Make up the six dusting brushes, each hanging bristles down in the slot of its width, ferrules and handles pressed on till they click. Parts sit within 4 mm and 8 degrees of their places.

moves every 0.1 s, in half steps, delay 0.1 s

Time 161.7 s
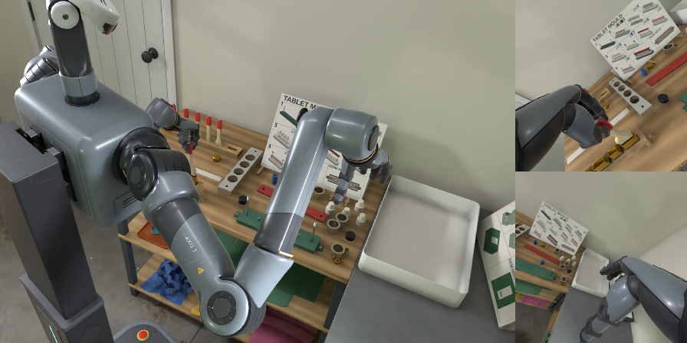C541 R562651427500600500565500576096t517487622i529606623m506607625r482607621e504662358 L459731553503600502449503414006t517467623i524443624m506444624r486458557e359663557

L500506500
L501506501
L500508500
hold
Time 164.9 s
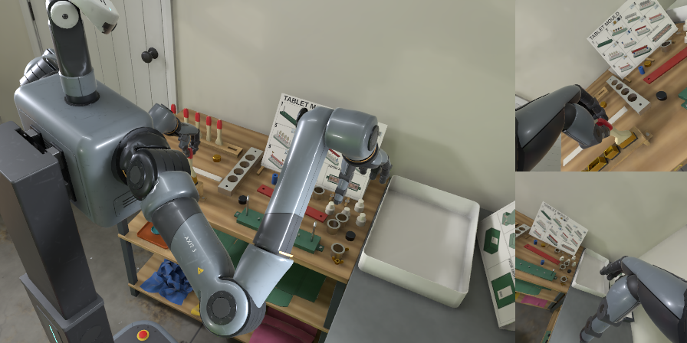C541 R562651427500600500565500576096t517487622i529606623m506607625r482607621e504662358 L459735553503600502447503415006t517467623i524444624m506444624r486458557e360666556

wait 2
Lt504471488i499516494m500515492
Lt501489497i500505498m500505498
Lt500501500i500499500m500499500
Lt500501500
Lt500501500i500498500m500498500
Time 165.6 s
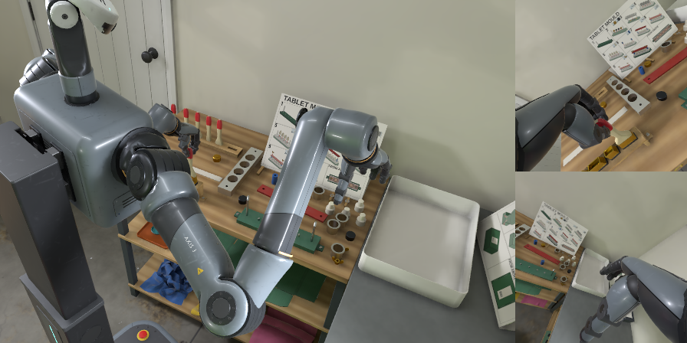C541 R562651427500600500565500576096t517487622i529606623m506607625r482607621e504662358 L459735553503600502447503415009t517468623i524442625m506443625r486458557e360666556

Lt500501500i500498500m500498500
Lt500504500i501494500m500493500r500501501
Lt500510500i501489500m500487500r500501505
Lt500510500i501488500m500487500r500502506
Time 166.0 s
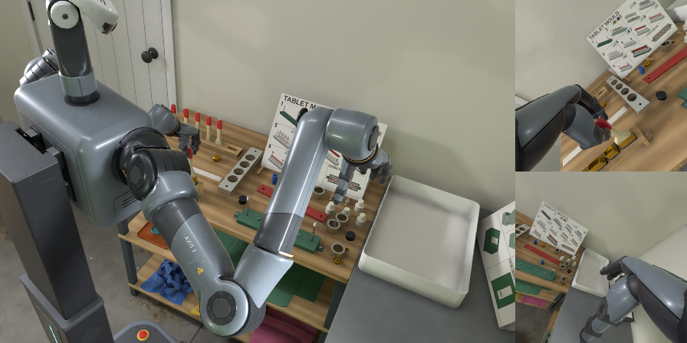C541 R562651427500600500565500576096t517487622i529606623m506607625r482607621e504662358 L459736553503600502447503415014t517471623i525439625m506440625r487458557e360666556

Lt500506500r500502506
Lr500501505
hold
hold
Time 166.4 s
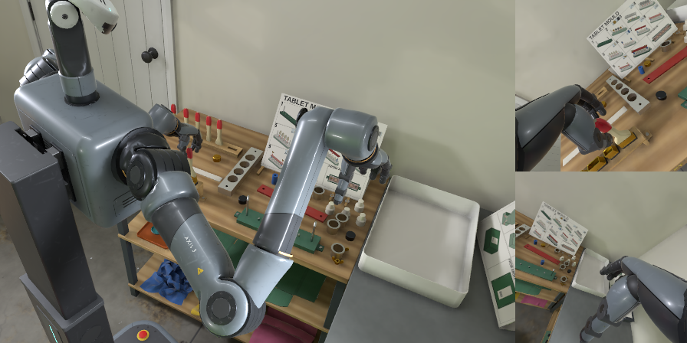C541 R562651427500600500565500576096t517487622i529606623m506607625r482607621e504662358 L459736553503600502447503415035t516479623i526428625m506427625r487460564e360666556

L500498500
L500492500r500500501
L500470500
L502448504
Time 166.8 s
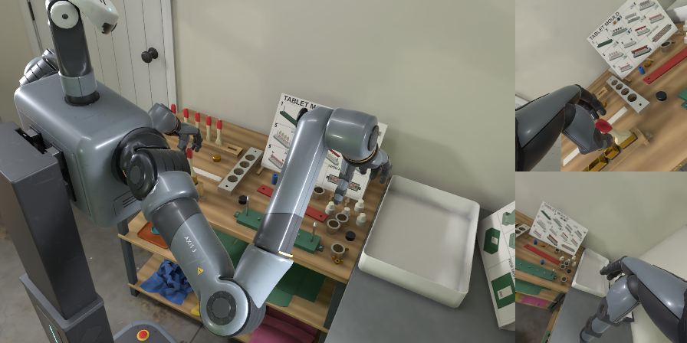C541 R562651427500600500565500576096t517487622i529606623m506607625r482607621e504662358 L459735553503600502447503415036t516480623i526427625m506427625r487460566e360666556

L507436531500498500500
L517440562
L525472594499496501500e513468515
L529510616499496501500e526486513
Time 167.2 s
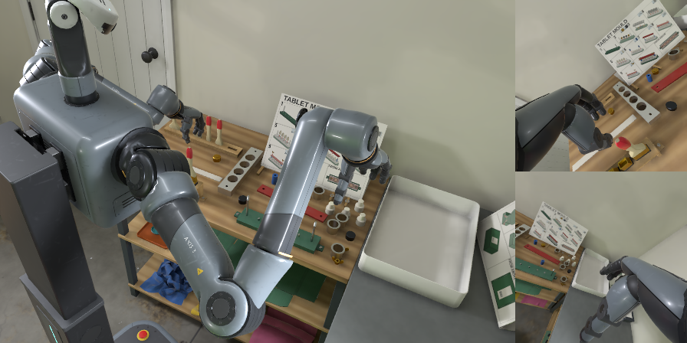C541 R562651427500600500565500576096t517487622i529606623m506607625r482607621e504662358 L462722562503600502448503415036t516480623i526427625m506427625r487460567e359659558

L532526627500496500500e533500511
L532528627500494500500
L531528626500494500500
L531528623500496500500
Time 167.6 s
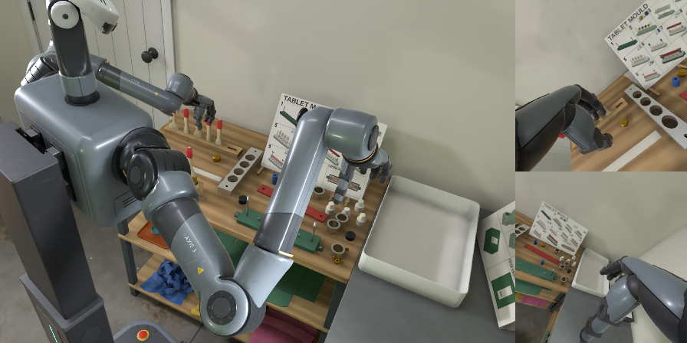C541 R562651428500600500565500576096t517487622i529606623m506607625r482607621e504662358 L469728589502600500452501412036t516480623i526427625m506427625r487460567e366658561

L531528626500496500500
L530530625500494500500e574516505
L529540616e584518501
L526550602501496499500e590528493
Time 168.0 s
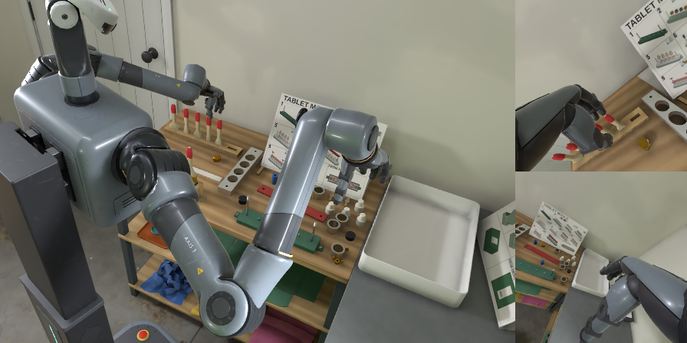C541 R562651427501600500565500576096t517487622i529606623m506607625r482607621e504662358 L476734615501600499455499411036t516480623i526427625m506427625r487460567e380662562

L517554564e569528487
L505552527503498500500
L499534504
hold
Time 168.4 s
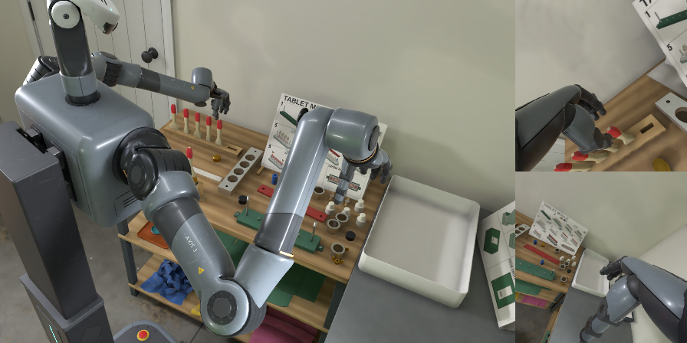C541 R563651428500600500565500576096t517487622i529606623m506607625r482607621e504662358 L479745627501600499456499410036t516480623i526427625m506427625r487460567e394667560

hold
L500502500
hold
L500504500t500498500i500503500m500503500
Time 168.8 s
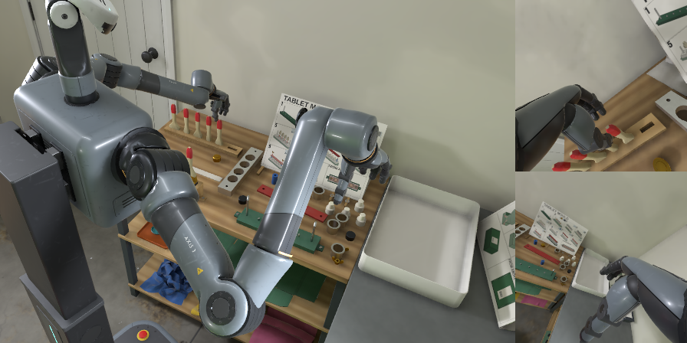C541 R562651427500600500565500576096t517487622i529606623m506607625r482607621e504662358 L479745627501600499456500410036t516480623i526427625m506427625r487460567e395668559

L500516500t500495500i500505500m500505500
L500532500m500505500
L501538499t500496500i500505500m500505500
L500534500t500497500i500505500m500505500
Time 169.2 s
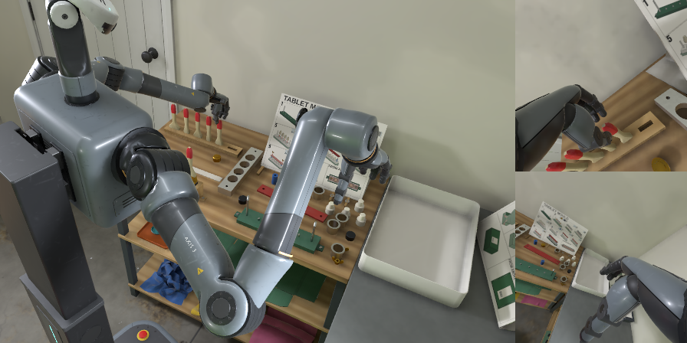C541 R562651427500600500565500576096t517487622i529606623m506607625r482607621e504662358 L479750627501600499456500410027t517475623i525432625m506432625r487460567e397670558

L500526500t500497500i500505500m500505500
L499518499t500496500i500505500m500505500
Lt500496500i500505500m500505500
Lt500496500i500505500m500505500
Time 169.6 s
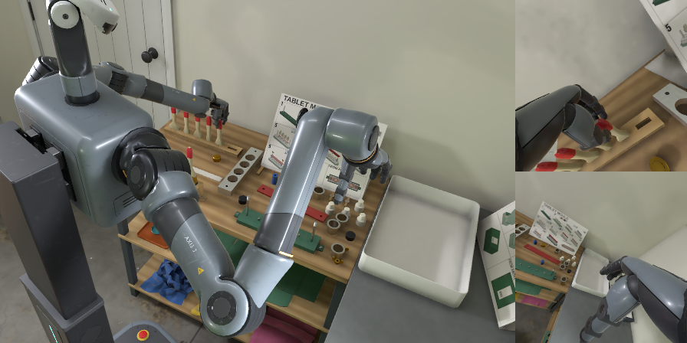C541 R562651427500600500565500576096t517487622i529606623m506607625r482607621e504662358 L479755627501600499456500410017t517472623i525438625m506438625r487460567e399673556

Lt500496500i499505500m500505500
Lt500496500i499506500m500505500
Lt500499500i500501500m500501500
Lt502484495i499507497m500507496r500500498
